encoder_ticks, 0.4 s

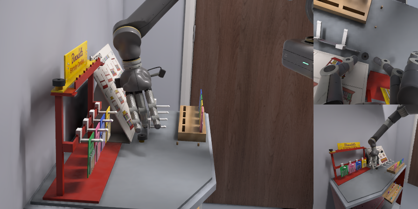R joints 51 65 38 89 -68 67 -100, 545 -246 90, -21 0 -98, 0 100 0, 44, tips 0 -35 176, 30 123 159, 0 33 178, -30 125 157. Torso joints 922. Base. Camera 775 1270 564, -17 -95 -27, -99 17 4
2628,2791,2484,3063,1269,2812,913,44,0,-35,176,30,123,159,0,33,178,-30,125,157,922,0,0,2048

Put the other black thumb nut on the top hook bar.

2621,2816,2474,3053,1258,2790,930,44,0,-34,176,30,125,156,0,33,178,-30,125,157,922,0,0,2048
